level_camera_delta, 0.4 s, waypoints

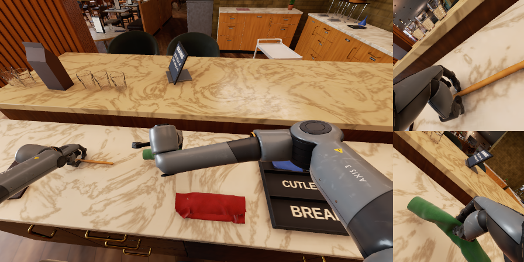R -98 510 388, 0 100 1, 6 -1 100, 0, tips 16 37 124, 24 51 125, 6 51 125, -13 55 120. L -557 643 427, -1 100 1, 8 1 -100, 2, tips 17 -32 108, 25 -56 109, 6 -45 64, -14 -42 56. Base. Head 6 46. Camera 646, 0 72 70, 100 0 0

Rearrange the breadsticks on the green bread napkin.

R500500500t503521492i499486494m500494497r500500500 L500501500500500500515t501511500i501486500m500501505r500501505 B500500500
